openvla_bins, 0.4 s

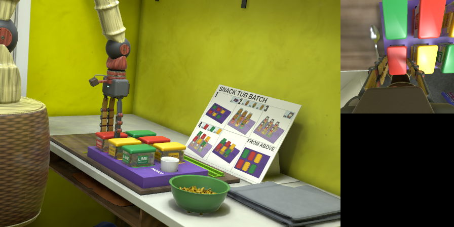R -196 57 1912, -9 98 18, 57 20 -80, 59. Base. Camera 1314, 9 -98 -18

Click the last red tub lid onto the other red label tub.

128 123 126 128 128 128 89 128 128 128
